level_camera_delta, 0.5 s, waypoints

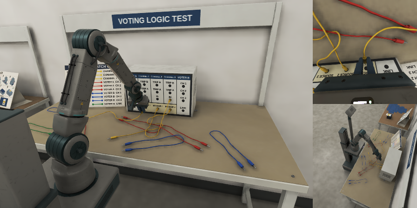R -106 495 1085, 13 86 48, -96 0 27, 10. Base. Camera 544, -2 39 92, 100 4 0

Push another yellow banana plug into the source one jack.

R503498512499499500490 B500500500
